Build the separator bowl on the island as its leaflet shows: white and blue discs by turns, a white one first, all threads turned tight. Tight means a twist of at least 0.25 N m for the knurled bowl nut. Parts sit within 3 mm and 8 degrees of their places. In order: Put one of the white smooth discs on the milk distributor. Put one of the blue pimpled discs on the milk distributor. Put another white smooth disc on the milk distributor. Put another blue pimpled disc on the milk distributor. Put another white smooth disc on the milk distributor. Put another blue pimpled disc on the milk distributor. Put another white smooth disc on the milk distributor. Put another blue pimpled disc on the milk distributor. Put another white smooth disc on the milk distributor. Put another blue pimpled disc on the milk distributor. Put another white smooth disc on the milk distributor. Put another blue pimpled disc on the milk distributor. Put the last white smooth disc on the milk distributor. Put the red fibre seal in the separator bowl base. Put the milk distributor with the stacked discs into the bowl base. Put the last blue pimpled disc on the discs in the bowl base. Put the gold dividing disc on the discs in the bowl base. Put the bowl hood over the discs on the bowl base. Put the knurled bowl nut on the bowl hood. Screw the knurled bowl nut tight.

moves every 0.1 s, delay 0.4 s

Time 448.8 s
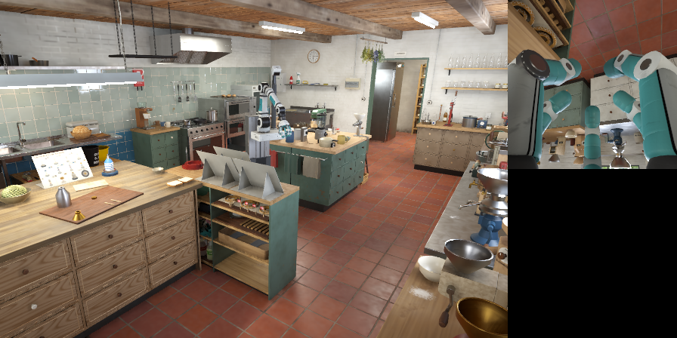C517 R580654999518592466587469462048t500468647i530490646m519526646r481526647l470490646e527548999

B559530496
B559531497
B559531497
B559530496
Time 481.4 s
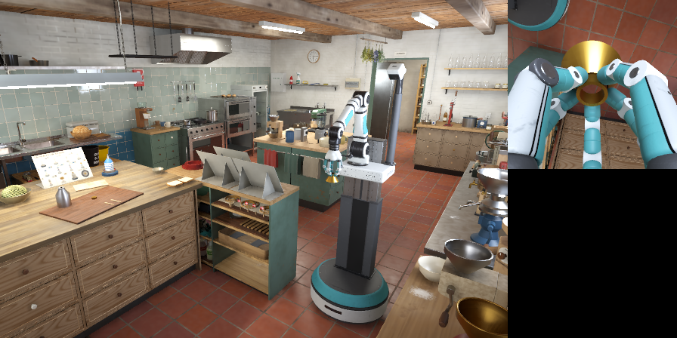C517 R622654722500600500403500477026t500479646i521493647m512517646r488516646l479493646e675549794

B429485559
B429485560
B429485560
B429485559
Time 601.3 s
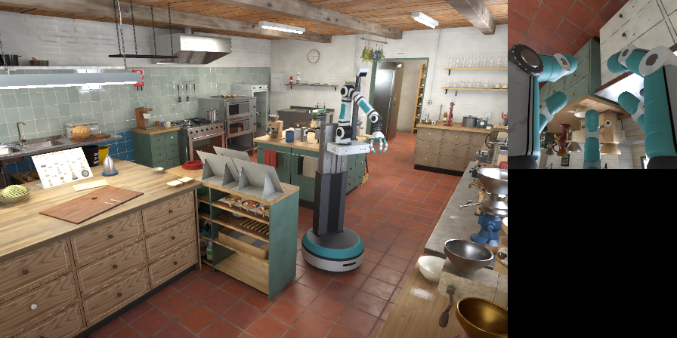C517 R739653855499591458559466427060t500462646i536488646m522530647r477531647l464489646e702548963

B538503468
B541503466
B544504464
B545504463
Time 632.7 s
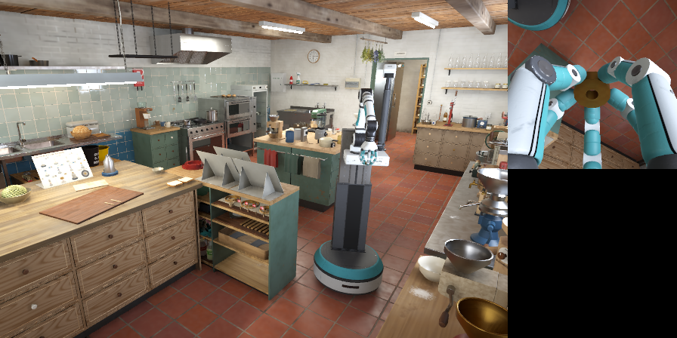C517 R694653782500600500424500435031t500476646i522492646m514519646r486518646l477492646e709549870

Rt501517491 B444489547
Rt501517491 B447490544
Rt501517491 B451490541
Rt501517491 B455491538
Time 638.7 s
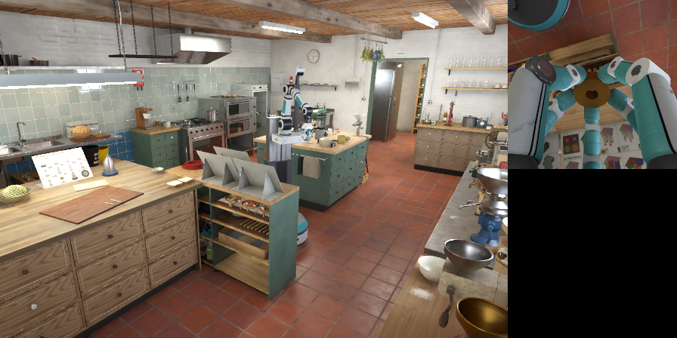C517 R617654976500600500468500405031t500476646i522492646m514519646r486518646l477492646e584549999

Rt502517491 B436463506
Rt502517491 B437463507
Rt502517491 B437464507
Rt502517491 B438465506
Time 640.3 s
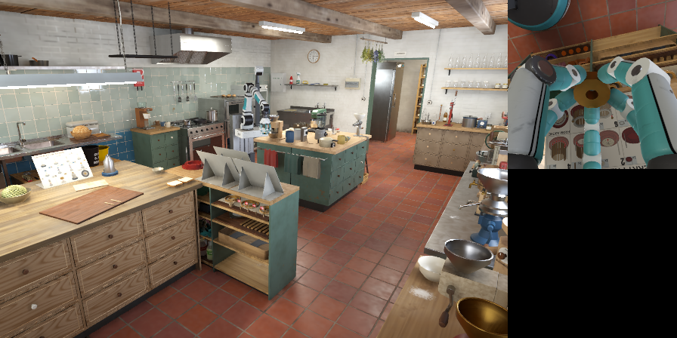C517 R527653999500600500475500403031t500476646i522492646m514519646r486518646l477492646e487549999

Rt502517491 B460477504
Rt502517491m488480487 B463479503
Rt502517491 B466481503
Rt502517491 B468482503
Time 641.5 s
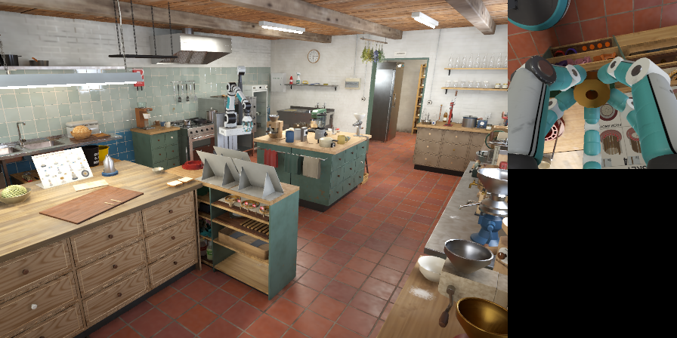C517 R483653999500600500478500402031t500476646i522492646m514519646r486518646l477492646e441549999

Rt502517491 B494496501
Rt502517491 B497498501
Rt502517491 B498499500
Rt502517491 B498499500
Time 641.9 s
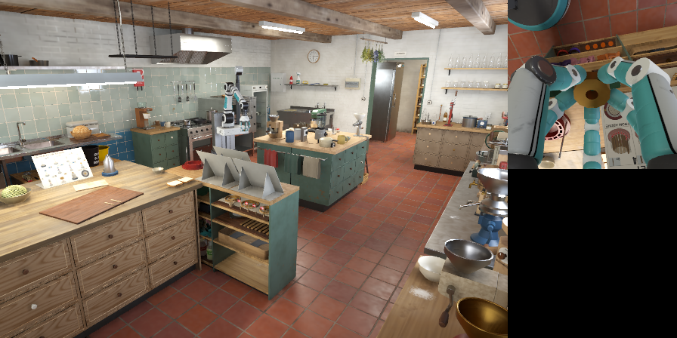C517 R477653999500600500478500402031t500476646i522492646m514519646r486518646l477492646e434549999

Rt502517491 B496497502
Rt502517491 B493494503
Rt502517491 B490492503
Rt502517491 B488490504
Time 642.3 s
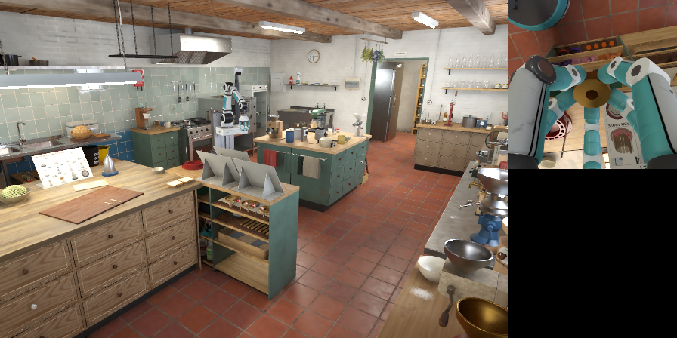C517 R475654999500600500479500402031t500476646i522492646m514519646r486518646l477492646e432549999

Rt502517491 B486489505
Rt502517491 B484487506
Rt502517491 B481485506
Rt502517491 B479483507
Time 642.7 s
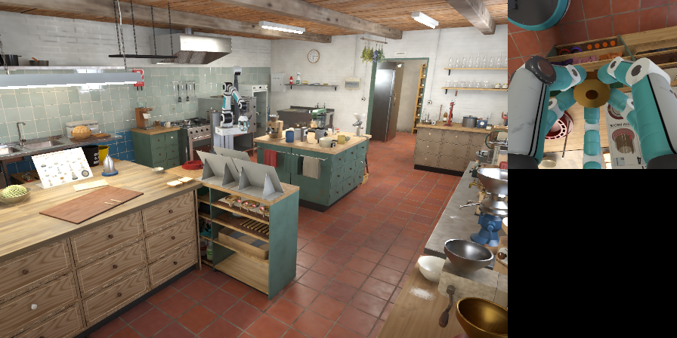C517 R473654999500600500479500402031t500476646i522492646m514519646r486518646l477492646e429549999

Rt502517491 B477481508
Rt502517491 B475479509
Rt502517491 B473478510
Rt502517491 B471476510
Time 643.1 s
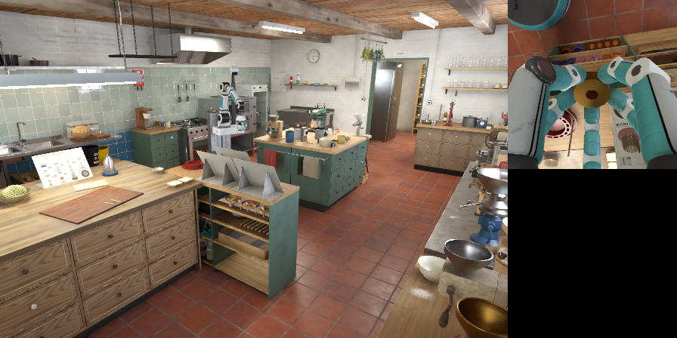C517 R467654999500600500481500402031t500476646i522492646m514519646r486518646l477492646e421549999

Rt502517491i481508490 B468474511
Rt502517491 B466473512
Rt502517491 B465472512
Rt502517491 B464470513
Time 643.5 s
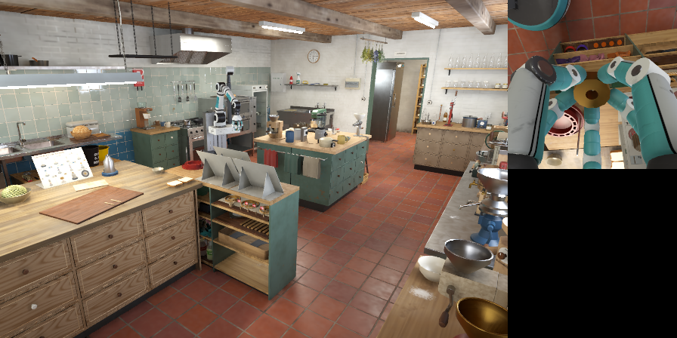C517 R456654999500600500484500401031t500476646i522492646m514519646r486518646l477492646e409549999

Rt502517491l520506489 B462468514
Rt502517491 B460467514
Rt502517491 B458466514
Rt502517491 B456464515
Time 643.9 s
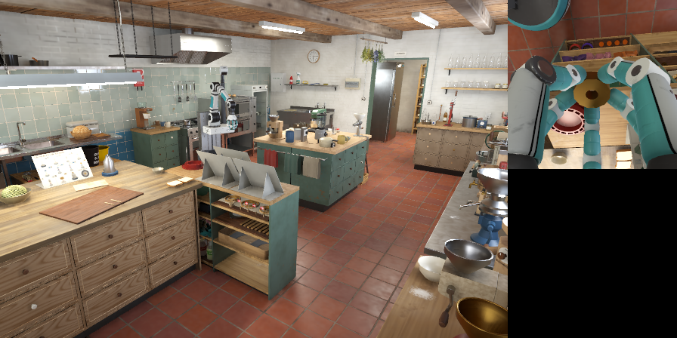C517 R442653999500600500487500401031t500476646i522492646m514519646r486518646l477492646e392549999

Rt502517491 B455463516
Rt502517491 B454462516
Rt502517491 B453461516
Rt502517491 B452460517
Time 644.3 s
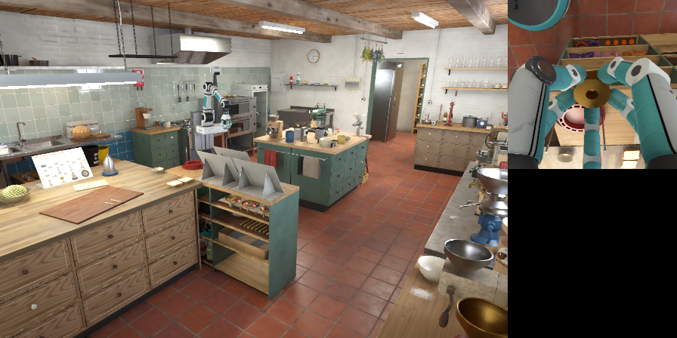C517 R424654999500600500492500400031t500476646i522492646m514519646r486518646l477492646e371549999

Rt502517491 B451460518
Rt502517491 B450459518
Rt502517491 B449458518
Rt502517491 B449457518
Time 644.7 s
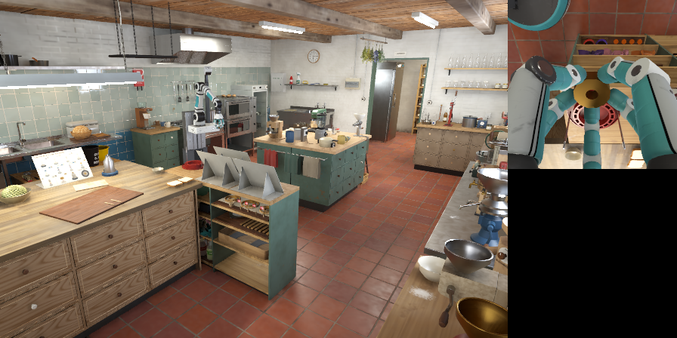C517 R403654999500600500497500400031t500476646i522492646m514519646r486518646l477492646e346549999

Rt502517491 B448456518
Rt502517491 B447456518
Rt502517491 B446456519
Rt502517491l520505489 B446456519
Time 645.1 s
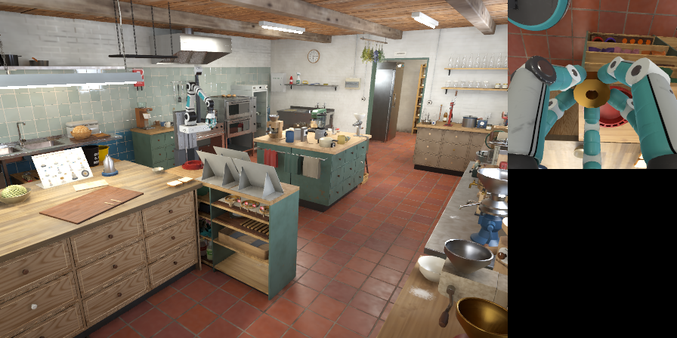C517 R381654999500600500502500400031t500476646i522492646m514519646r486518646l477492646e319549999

Rt502517490 B446455519
Rt502517490 B446455519
Rt502517491 B446455519
Rt502517491 B447455519
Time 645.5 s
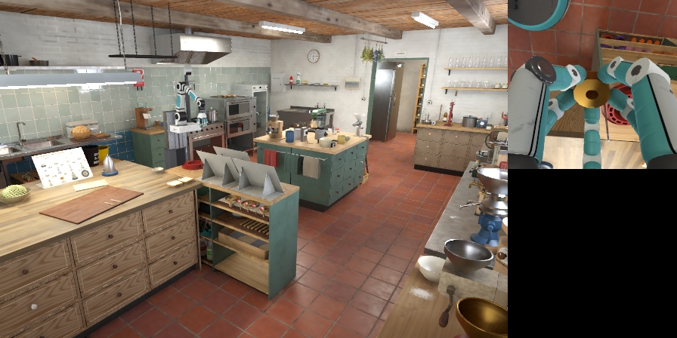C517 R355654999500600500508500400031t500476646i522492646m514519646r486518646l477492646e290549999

Rt502517491 B447455519
Rt502517491 B446456519
Rt502517491 B447456519
Rt502517491 B448456518
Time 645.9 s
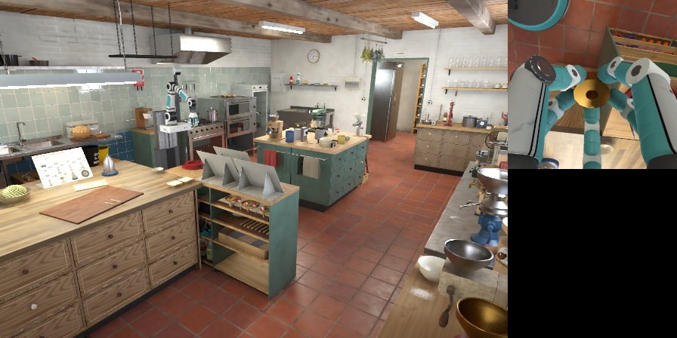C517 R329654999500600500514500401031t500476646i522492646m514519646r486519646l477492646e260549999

Rt502517491 B448457518
Rt502517491 B448458518
Rt502517491 B449458518
Rt502517491 B450458518
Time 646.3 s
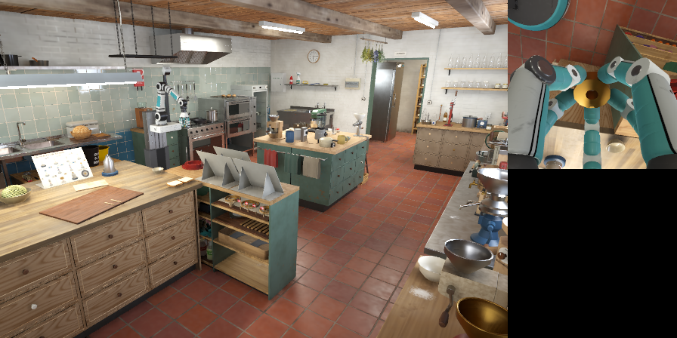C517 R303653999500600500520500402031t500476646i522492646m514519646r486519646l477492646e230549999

Rt502517491 B451459517
Rt502517491r513482488 B453461517
Rt502517491 B454462516
Rt502517491 B455463516
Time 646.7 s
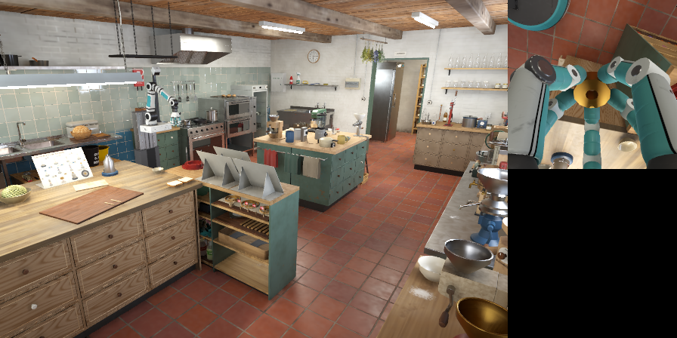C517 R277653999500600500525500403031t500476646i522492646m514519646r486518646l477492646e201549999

Rt502517491 B456464516
Rt502517491 B457465515
Rt502517491l520506489 B459466514
Rt502517491 B461467514
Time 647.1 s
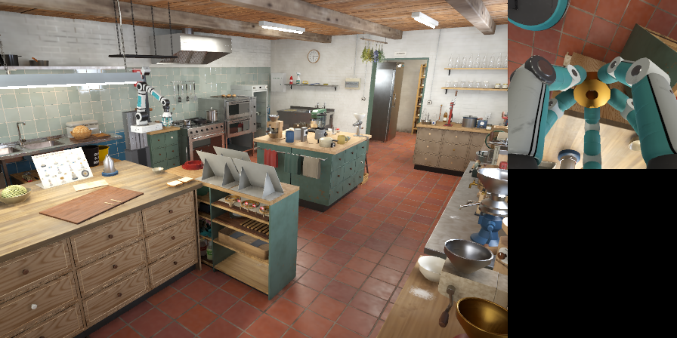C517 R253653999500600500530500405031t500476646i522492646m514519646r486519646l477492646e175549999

Rt502517491r512482488 B462469513
Rt502517491 B464471512
Rt502517491l520505489 B466472512
Rt502517491 B468473512
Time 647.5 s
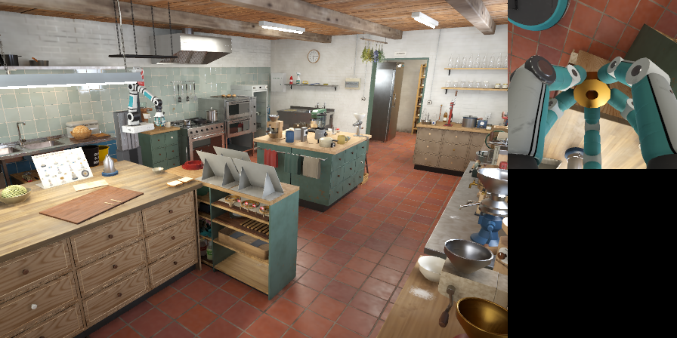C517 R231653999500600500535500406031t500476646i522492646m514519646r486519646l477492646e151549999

Rt502517491 B470475511
Rt502517491 B472477510
Rt502517491 B473479509
Rt502517491 B475480508
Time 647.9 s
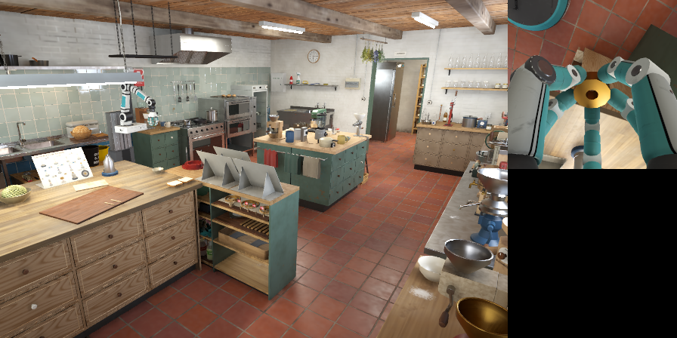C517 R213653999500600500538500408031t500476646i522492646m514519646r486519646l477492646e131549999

Rt502517491 B478482507
Rt502517491 B481484507
Rt502517491 B483486506
Rt502517491 B484488506
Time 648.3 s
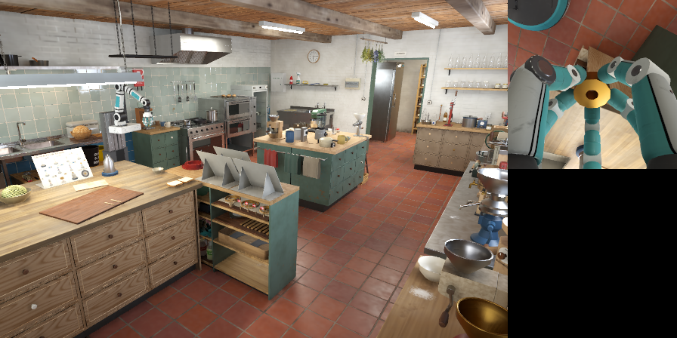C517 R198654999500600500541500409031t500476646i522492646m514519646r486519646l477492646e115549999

Rt502517491 B487489505
Rt502517491i481509489 B489491504
Rt502517491 B492493503
Rt502516491 B494495502
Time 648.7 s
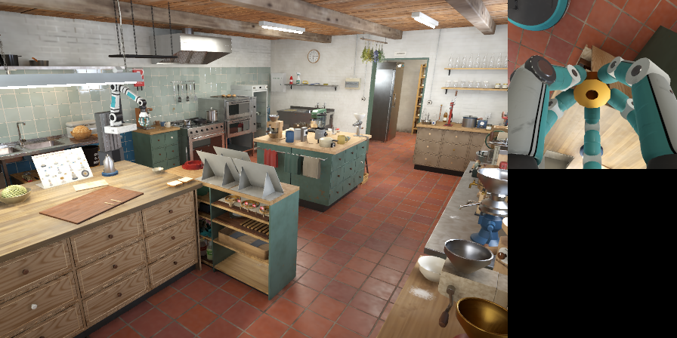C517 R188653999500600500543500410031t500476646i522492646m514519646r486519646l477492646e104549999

Rt502516491
Rt502516491 B499499500
Rt502517491i481508490
Rt502517491
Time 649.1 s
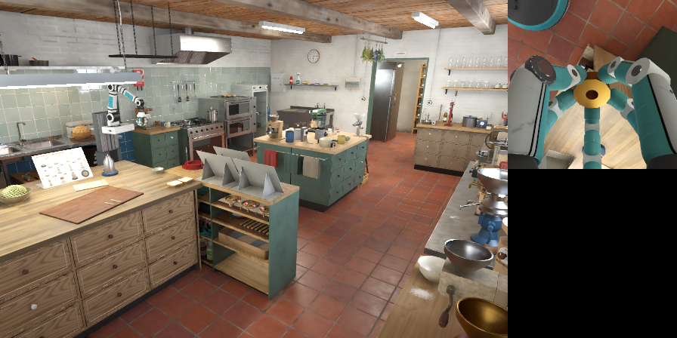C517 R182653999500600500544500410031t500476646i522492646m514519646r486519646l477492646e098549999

Rt502516491
Rt502516491
Rt502516491
Rt502517491i481509489
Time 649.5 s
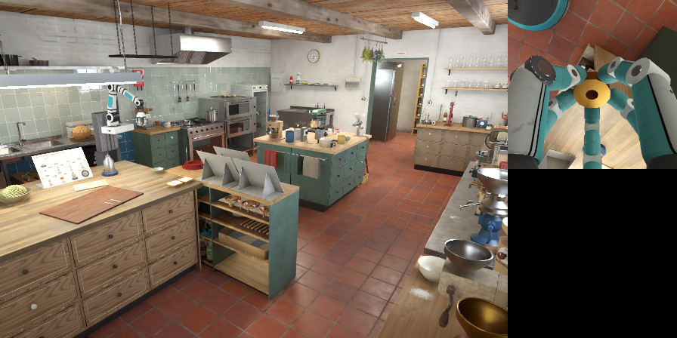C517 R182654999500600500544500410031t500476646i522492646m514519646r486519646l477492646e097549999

Rt502517491
Rt502516491
Rt502516491
Rt502517491
Rt502517491 B503495496
Rt502516492 B507487491
Rt502516491 B511478485
Rt502517491 B514470479
Rt502517491 B518462474
Rt502517491 B521456469
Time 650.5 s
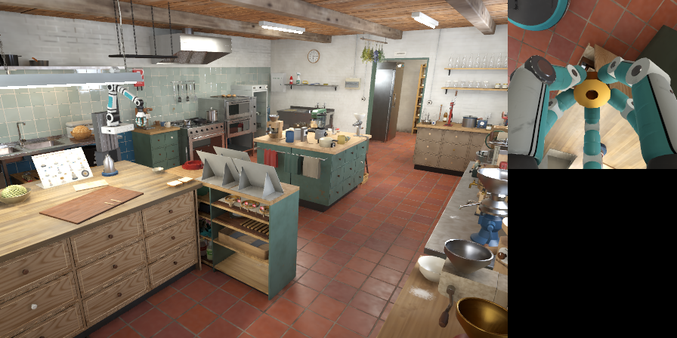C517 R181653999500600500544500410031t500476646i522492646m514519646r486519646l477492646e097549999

Rt502516492 B523451465
Rt502516492 B525446462
Rt502517491 B527442460
Rt502517491i481508490 B528440458
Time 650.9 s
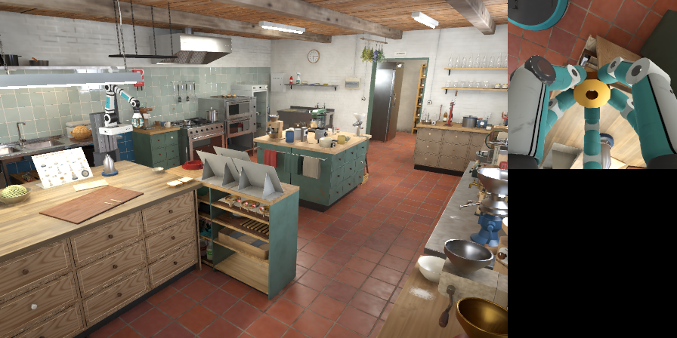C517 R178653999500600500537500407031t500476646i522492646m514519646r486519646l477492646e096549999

Rt502517491 B528439457
Rt502517491 B528439457
Rt502517491i481509489 B527441458
Rt502517491 B526444460
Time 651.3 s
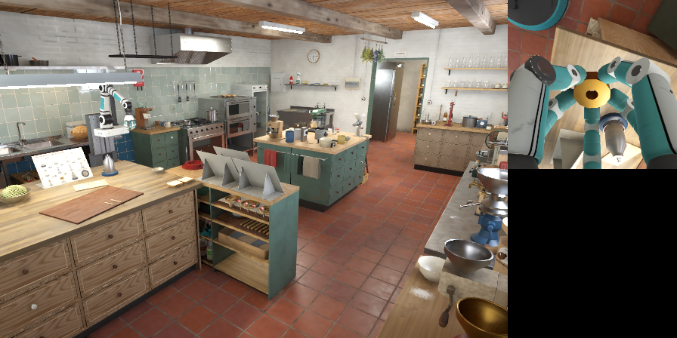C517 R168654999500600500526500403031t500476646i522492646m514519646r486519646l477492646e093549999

Rt502517491l520506489 B525448463
Rt502517491 B522453467
Rt502517491 B519459471
Rt502517491 B516466476
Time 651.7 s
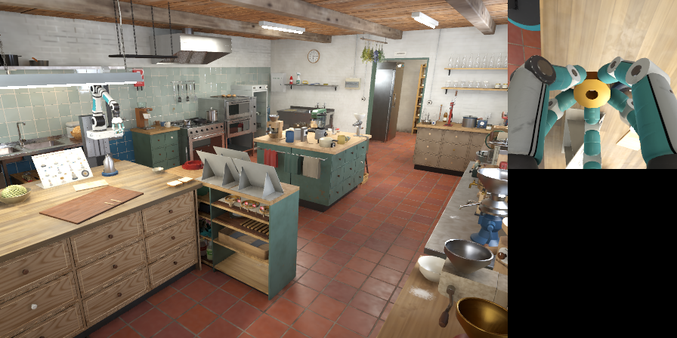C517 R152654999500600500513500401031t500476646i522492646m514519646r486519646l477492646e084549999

Rt502517491 B513474482
Rt502517491 B509482487
Rt502517491 B505491493
Rt502517491
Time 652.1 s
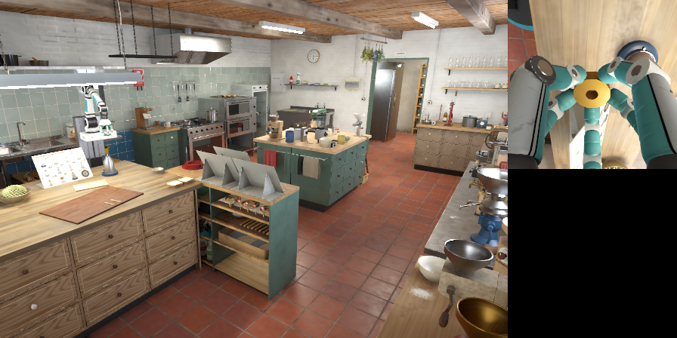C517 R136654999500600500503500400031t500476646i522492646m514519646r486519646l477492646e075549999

Rt502517491
Rt502517491
Rt502517491
Rt502517491
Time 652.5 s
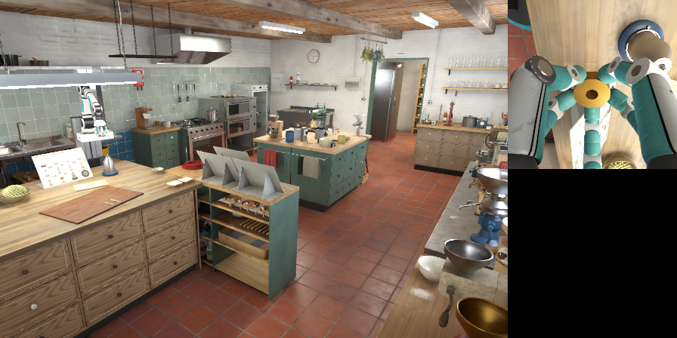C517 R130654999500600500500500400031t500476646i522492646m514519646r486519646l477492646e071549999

Rt502517491
Rt502517491
Rt502517491
Rt502517491
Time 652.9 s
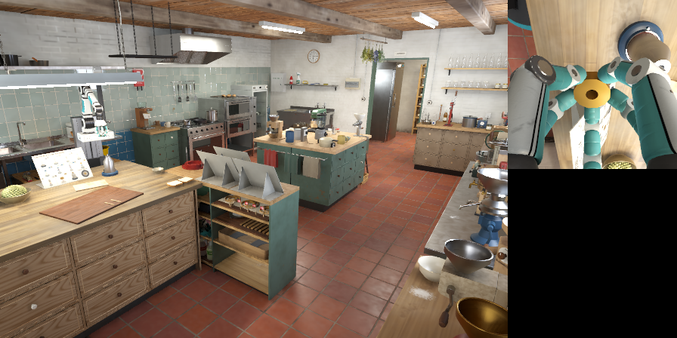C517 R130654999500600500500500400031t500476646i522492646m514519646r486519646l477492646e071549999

Rt502517491
R500500498500494500500t502517491
R502501494500483500500t502517491
R505502490500472500500t502517491m489480487l520505489
R507503487500463500500t502517491
R509503485500458500500t502517491
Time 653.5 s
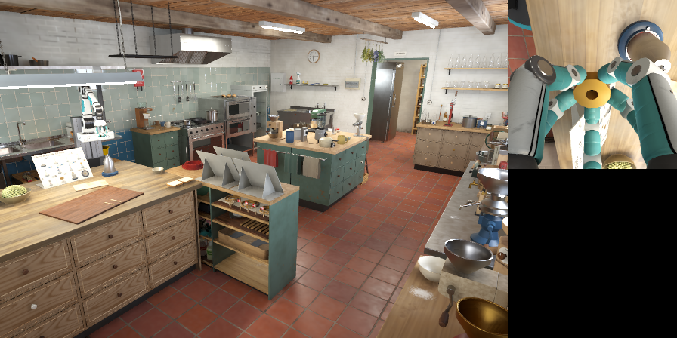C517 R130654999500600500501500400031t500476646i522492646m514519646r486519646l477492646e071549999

R509504485500456500500t502517491
R508504485500456499500t502517491
R508503485500456499500t502517491
R508503485500456500500t502516492l517510490
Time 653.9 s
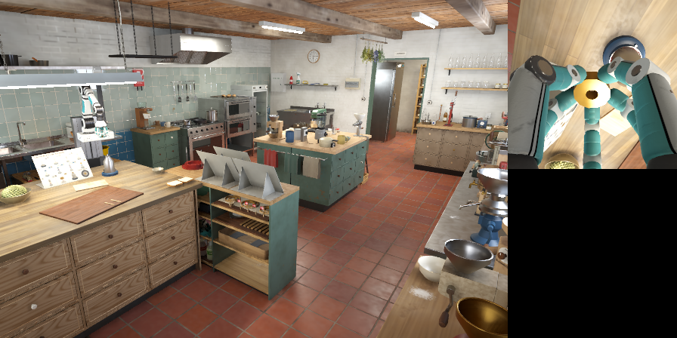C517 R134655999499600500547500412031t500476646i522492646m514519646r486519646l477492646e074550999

R508504485500456500500t502516492i481508490r513481487l517512490
R509504485500456500500t502516492
R509503485499456499500t502516492m489480488l516512490
R509503485499456499500t502516492r512480487l516512490
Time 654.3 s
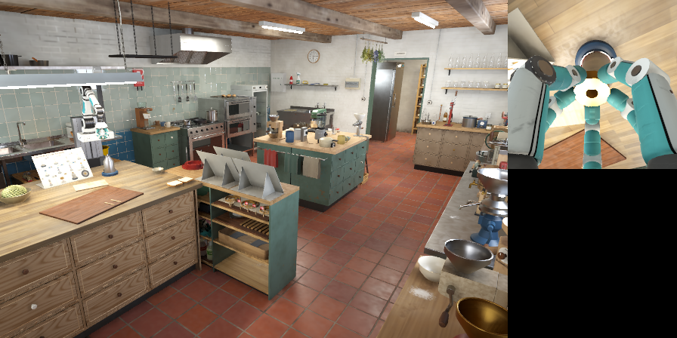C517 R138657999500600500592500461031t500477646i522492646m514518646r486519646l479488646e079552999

R508503485500456500500t502515492l516513490
R508503485500456500500t502515492
R508504485500456499500t502515492
R509504485499456499500t502515492r512479486l516513490
